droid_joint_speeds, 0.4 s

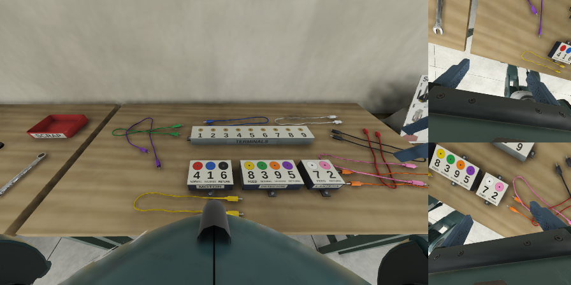R joints 128 100 -96 118 107 -101 -18, 325 -415 213, 27 24 -93, 67 -75 0, 110. L joints 21 130 -2 106 137 -96 17, 297 409 319, 3 -9 -100, 9 -99 9, 110. Torso joints 349. Base. Head 0 46. Camera 110 0 429, 70 0 -72, 0 -100 0

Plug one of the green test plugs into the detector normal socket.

[0.00, 0.00, 0.00, 0.00, 0.00, 0.00, 0.00, 0.00, 0.39, -0.45, -0.52, -0.25, 0.05, 0.07, 0.37, 0.00, -0.001, 0.000, 0.000, 0.000, 0.00, 0.00]
